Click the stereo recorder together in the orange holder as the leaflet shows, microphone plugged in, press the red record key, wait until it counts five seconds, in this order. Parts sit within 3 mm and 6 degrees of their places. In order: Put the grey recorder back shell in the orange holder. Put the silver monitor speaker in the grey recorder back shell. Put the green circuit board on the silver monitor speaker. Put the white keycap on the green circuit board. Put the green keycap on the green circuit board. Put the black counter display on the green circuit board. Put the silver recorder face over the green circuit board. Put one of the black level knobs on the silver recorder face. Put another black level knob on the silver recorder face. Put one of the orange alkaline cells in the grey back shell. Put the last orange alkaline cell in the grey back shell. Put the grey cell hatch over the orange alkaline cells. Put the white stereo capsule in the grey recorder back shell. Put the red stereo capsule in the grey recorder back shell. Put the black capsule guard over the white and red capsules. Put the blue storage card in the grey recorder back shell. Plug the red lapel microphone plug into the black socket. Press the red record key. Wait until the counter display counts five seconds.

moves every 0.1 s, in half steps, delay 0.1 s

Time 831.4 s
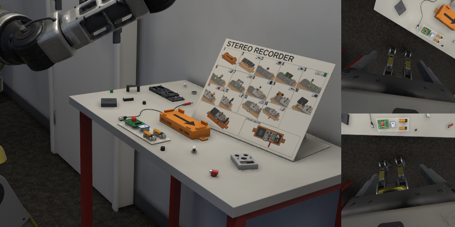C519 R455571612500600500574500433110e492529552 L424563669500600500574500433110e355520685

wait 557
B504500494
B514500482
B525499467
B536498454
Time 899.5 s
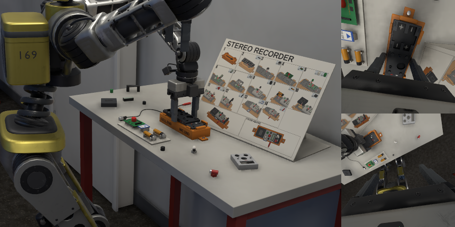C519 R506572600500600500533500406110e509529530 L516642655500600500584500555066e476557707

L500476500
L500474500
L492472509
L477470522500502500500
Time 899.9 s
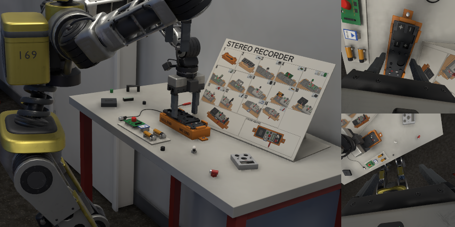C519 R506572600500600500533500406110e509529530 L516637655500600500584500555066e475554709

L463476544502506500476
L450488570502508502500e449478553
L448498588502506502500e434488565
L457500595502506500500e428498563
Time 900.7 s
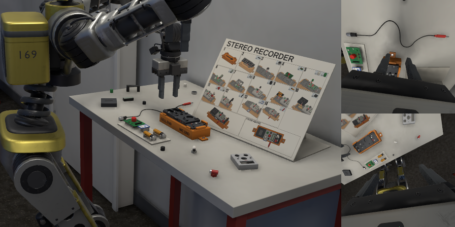C519 R506572601500600500533500406110e509529529 L503633689499600501588500547042e451551730

L538508599502508500500
L538510599502508502500
L540510599504508501500
L538512599504508501500
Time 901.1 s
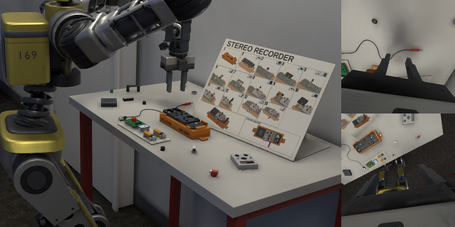C519 R506571601500600500533500406110e509529530 L510635709498600503591501542042e449554732

L538512599502508500500
L540512598502506500500
L538510595504506499500
L537510591504508499500
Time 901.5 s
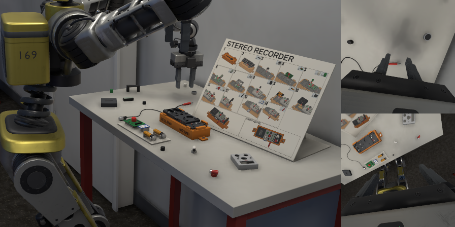C519 R506572601500600500533500406110e509529530 L519637731497600504593501538042e452559730

L533510582502508500500
L528508565502506500500
L521506549
L516504532502502498500
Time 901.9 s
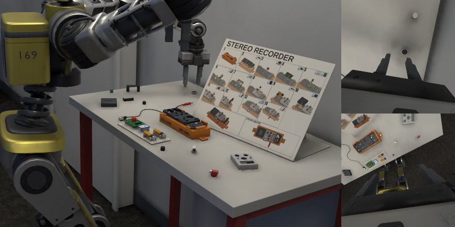C519 R506572601500600500533500406110e509529530 L526640750497600506595501533042e463567723

L509504518
hold
hold
hold
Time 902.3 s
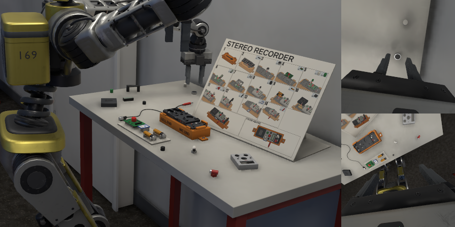C519 R506572600500600500533500406110e509529530 L528640753498600507595500532042e465568721

hold
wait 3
L503512496
L504526491
L504534491
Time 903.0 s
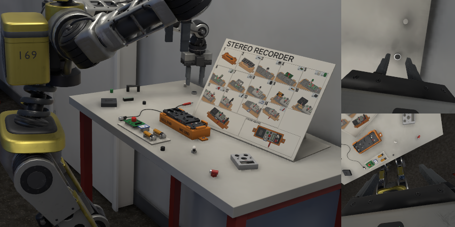C519 R506572600500600500533500406110e509529530 L528643752498600507595500532042e465570720

L503532494500502500500
L500526498
L500516500
L500508502
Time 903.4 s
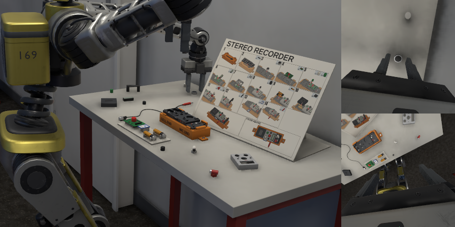C519 R506572600500600500533500406110e509529530 L528648752498600507595500531042e467573719

hold
L500500500
L500500500500500500470
hold
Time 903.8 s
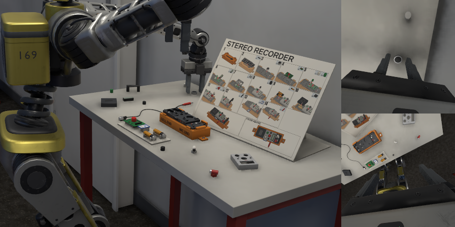C519 R506572600500600500533500406110e509529530 L528649752498600507595500531042e467574718

L500500500
hold
L500498500
L500488500
L500474500500498500490
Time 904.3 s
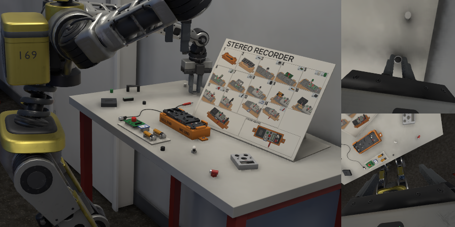C519 R506572601500600500533500406110e509529530 L528648752498600507595500531020e467574718

L498458491500490500500
L492450480500482500500
Re500498500 L482458456500476500500e465446532
L470472433500472502500
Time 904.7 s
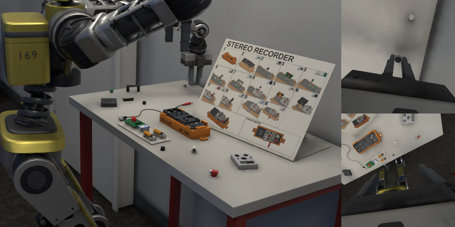C519 R506572601500600500533500406110e509529530 L527639749498600507592499540020e463567723

L464482415498468502500
L461488407498464500500
L460492402500464500500
L458492400500464502500
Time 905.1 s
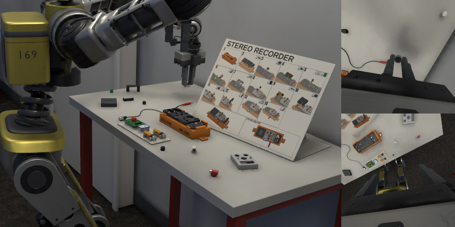C519 R506572601500600500533500406110e509529530 L519636730496600506579499562020e454557729

L458490400498464502500
L460490401498464500500e494474499
L460492401500464500500
L461492399500464502500
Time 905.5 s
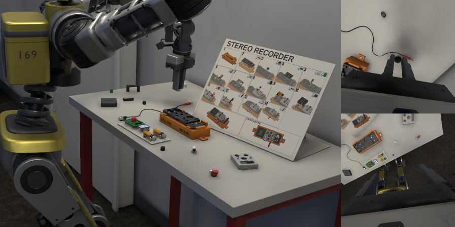C519 R506572601500600500533500406110e509529530 L510633708495600504559500581020e451552730

L461492399498464502500
L460490401498462500500
L479492400500462500500
L509498400500464500500
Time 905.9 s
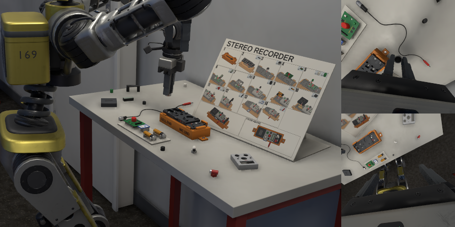C519 R506572601500600500533500406110e509529530 L501631686494600503535500594020e453548728

L534502399500464502500e573496439
L546500401498464500500e570496432
L554500411498472500500
L566502425500486500500
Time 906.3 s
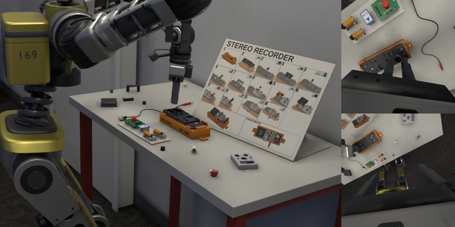C519 R506572600500600500533500406110e509529530 L509631664493600501509500600020e468547715

L559510446
L539520467
L519520487498500498500
L507512497
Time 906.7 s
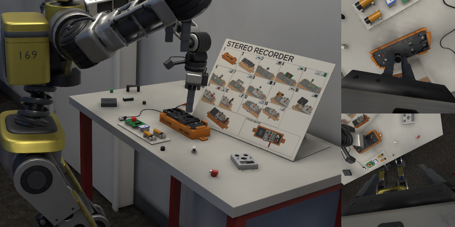C519 R506572600500600500533500406110e509529530 L520634653492600500505500600020e478551702

L502506500
hold
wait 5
L500502500
L498506500500498500500
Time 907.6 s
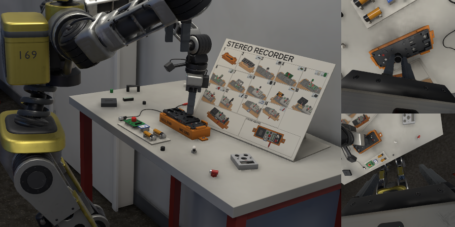C519 R506572600500600500533500406110e509529530 L520635653493600500505500600020e479552702

L498510500
L500510500
L500510500
L500510500
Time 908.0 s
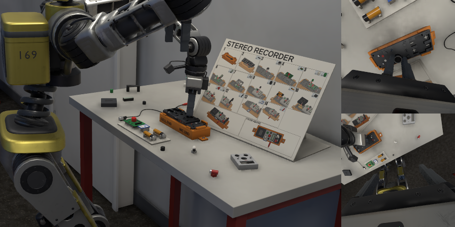C519 R506572600500600500533500406110e509529530 L520637653493600500504500600020e479553702

L500508500
L500508500
hold
hold
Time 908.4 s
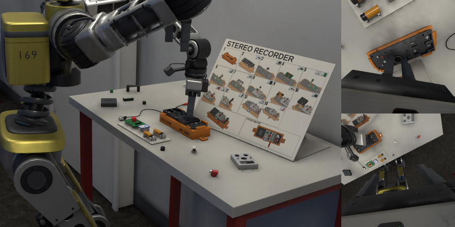C519 R506572600500600500533500406110e509529530 L520639653493600500504500600020e479554702

hold
L500500500500500500510
L500500500500500500506
hold
hold
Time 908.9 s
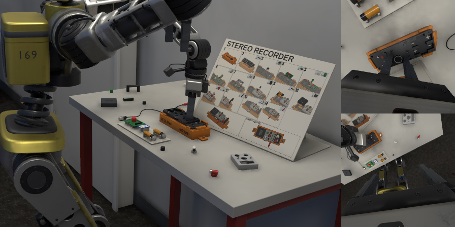C519 R506572600500600500533500406110e509529530 L520639653493600500504500600026e479554702

R497506504500504500460 L500494500
R493516513500508500460 L500484500
R487532524500516500460 L493476505500506500500
R481548537500526500487 L483472513500514500500
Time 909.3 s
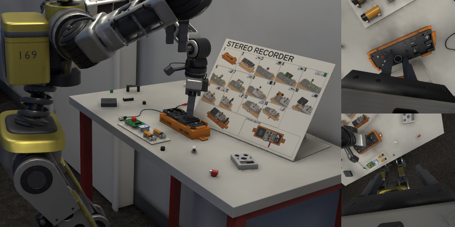C519 R505573602500600500530500405077e510529531 L520638653493600500504500600026e479554702

R475560546500532500500 L468478528502524502507
R472564551500536500500 L449488543502532502500
R471566553500536500500e514488562 L442496556502536502500
R471566553502536500500 L447500563501536504500
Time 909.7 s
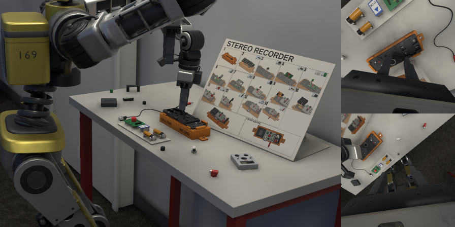C519 R499587613500600499504499400064e514528544 L511633661492600502525500597033e472549712

R472566551502536500500 L456500569501536504500
R472568551500536500500 L465500575501536504500e452494546
R471568553500538500500 L474500579501536504500e451494543
R471566553502538500500 L482500580502536502500e452498539
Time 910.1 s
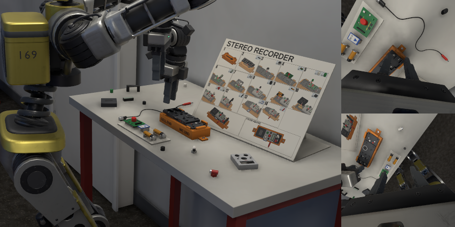C519 R494601623500600499480499402064e516528557 L503633674491599505547500588033e464548720

R471566553502536498500 L494502580502536502500
R472568551500536498500 L507504581504536503500
R472568551502538500500 L514506582504536503500
R471566553502538500500 L517508581504536503500
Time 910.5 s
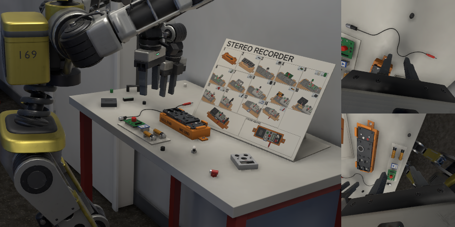C519 R487616635500600499453499412064e517531576 L501633692491599509570500572033e454549727

R472564551502536500500 L517508581502536502500
R474562548502534500500e480528571 L517508581502536502500
R477554542500530500500 L517506581504536501500
R481544537500524500500 L517506581504536501500e481518513
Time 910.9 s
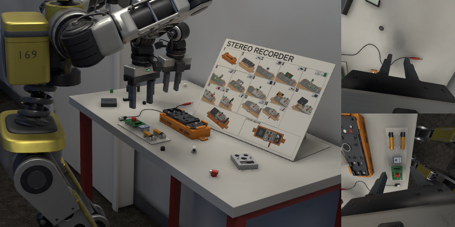C519 R481630646500600500431500428064e513538593 L505635710492599512587501550033e449551731

R484534528502518500500 L517506581504536501500e481522513
R491522517502512500500 L517508581504536501500e488516508
R494512509500506500500 L519506579502536500500
L517506581502536500500
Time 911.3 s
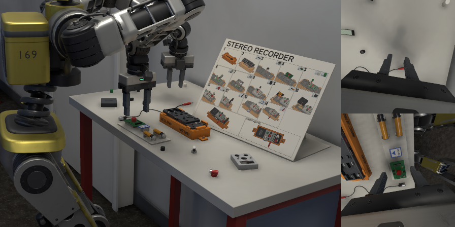C519 R478638652500600500421500439064e510543602 L509637728496599516597500525033e446555733

L517506581504536499500
L519508579504538499500
L519508579504538501500
L519506579504536499500
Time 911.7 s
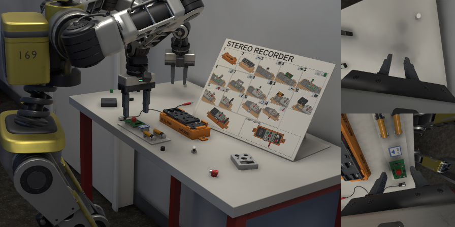C519 R478639653500600500421500439064e510543602 L513639748501598519600500493033e446559734

L518506577502536498500
L516506574502534498500
L516506566502530498500
L512506553504526499500
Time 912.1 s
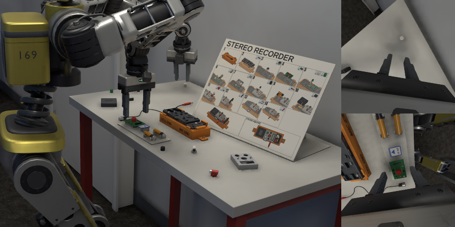C519 R478639653500600500421500439064e510543602 L517640763507598520596499471033e448563733

L509504538504520499500
L507502528502512500500
L505500517500508500500
hold
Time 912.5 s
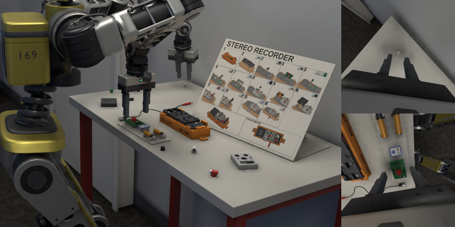C519 R478639653500600500421500439064e510543602 L519641773510597520590500457033e451567731

hold
hold
hold
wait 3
R497512506
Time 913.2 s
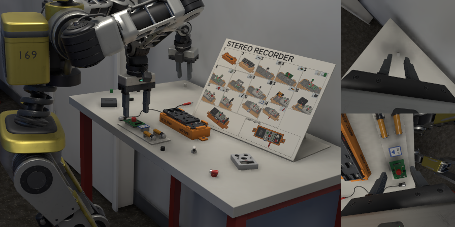C519 R478639653500600500421500439064e510543602 L519641773510597520589500455033e452567731

R494526509e502528511
R495532507500502500500e506544509
R497532506e505536507
R497526504e503526505
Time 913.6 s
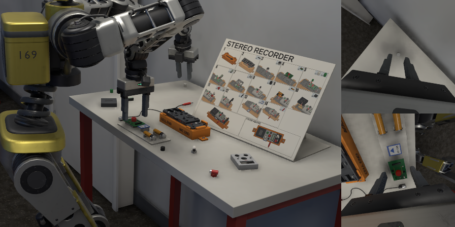C519 R477643654500600500420500440064e511549604 L519641773510597520589500455033e452567731

R500516502e504522501
R500508500e505512497
Re502506498
hold
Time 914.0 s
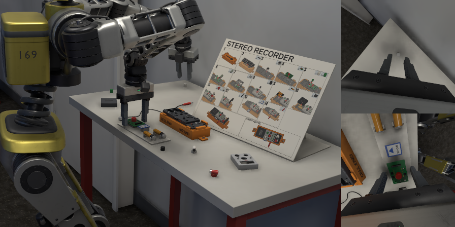C519 R476647654500600500420500440064e511554605 L519641773510597520589500455033e452567731

R500500500500500498470
hold
hold
hold
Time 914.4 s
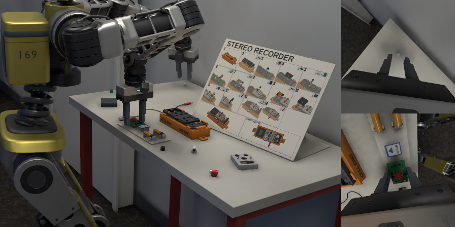C519 R476647654501600500420500440043e511554605 L519641773510597520589500455033e452567731

R500498500
R500488500
R502476498
R513464498
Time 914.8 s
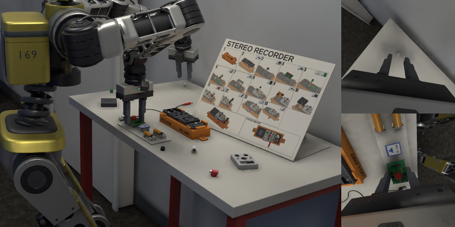C519 R477645654501600500420501440043e511552604 L519641773510597520589500455033e452567731

R527456499500502502500
R558456497500504502500
R584462498500504500500
R596474496500504500500
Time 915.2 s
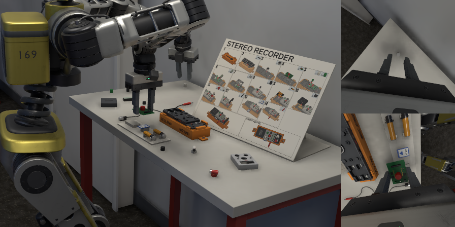C519 R486636654500600500419500441043e514548598 L519641773510597520589500455033e452567731

R599484495500504500500
R597494495500504500500
R588500497500504498500
R572504496
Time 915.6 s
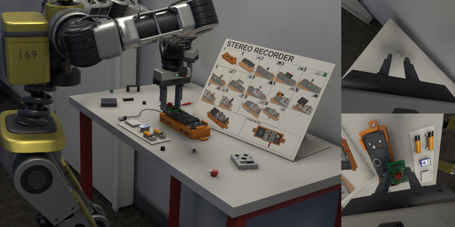C519 R509633653500600500417500444043e520550587 L519641773510597520589500455033e452567731

R556508497500502500500
R535514499500502500500
R514516501
R504510501
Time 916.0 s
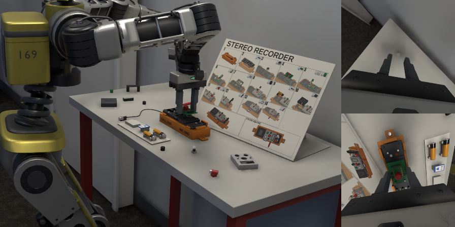C519 R518636652500600500416500445043e521552586 L519641773510597520589500455033e452567731

hold
R500500500
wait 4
R500502502500500498500
R498504502501500496500
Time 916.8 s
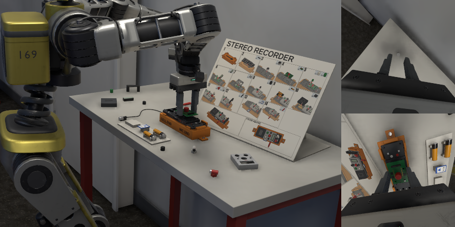C519 R518637652500600500416500445043e521553586 L519641773510597520589500455033e452567731

R498504502
R500504500
R500508500
R500510500
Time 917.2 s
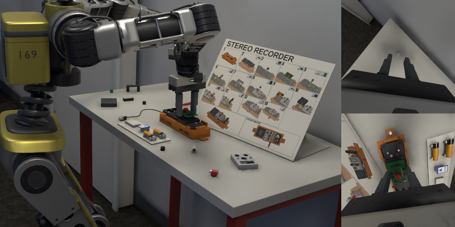C519 R517637653502600500416502445043e521553587 L519641773510597520589500455033e452567731

R500510500
R500510500
R500514500
R500518500e499506506 L500504500
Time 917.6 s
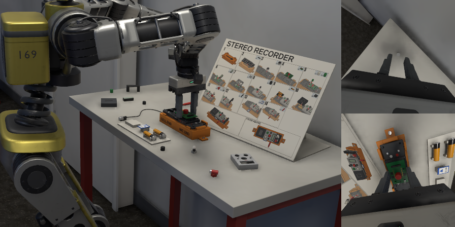C519 R517638653502600501416502445043e521554587 L519640773510597520589500455033e452567731

R500522500e499508506 L502514502
R498522500e499508504 L503526505
R498522500 L507534505
R498520500 L507532507
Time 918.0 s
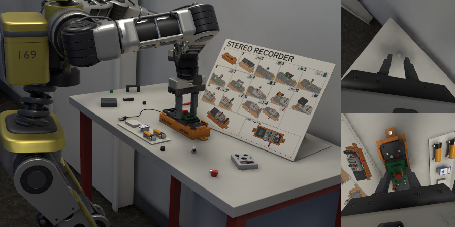C519 R518639653504600501416504445043e520553587 L519643774510597520589500455033e453569730

R498514500 L505526507
R498506500 L504516503
L502508502
R498506500
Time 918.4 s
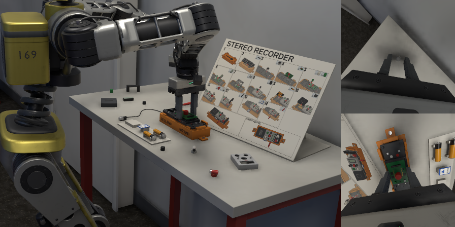C519 R518639653503600501416503445043e520553587 L520649775510597520589500455033e456573728

hold
L502500500500500500473
hold
hold
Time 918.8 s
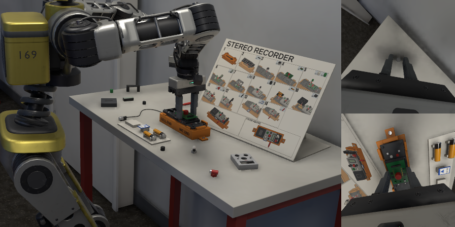C519 R518639653503600501416503445043e520553587 L520649775510597520589500455011e456573727

hold
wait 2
R500498500
R500492500
R500486500
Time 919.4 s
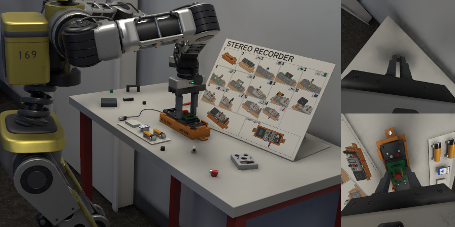C519 R518639653502600500416502445043e520553587 L520649775510597520589500455011e456573727

R498488500
R500494500
hold
hold
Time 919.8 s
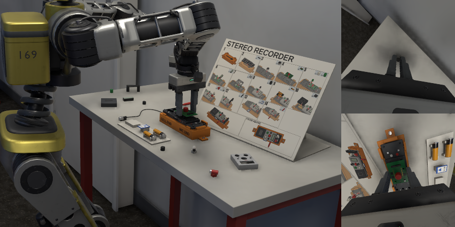C519 R518637653502600501416502445043e520552587 L520649775510597520589500455011e456573727

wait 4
R500502500
R500504498
R500504498
R500504500
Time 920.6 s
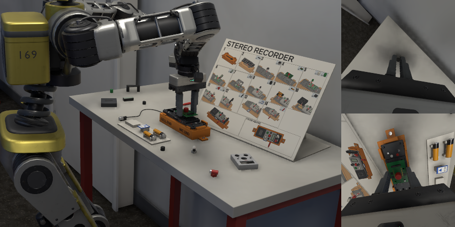C519 R518637652502600500416502445043e520552587 L520649775510597520589500455011e456573727

R498506500
R498508500
R500510500
R502508500
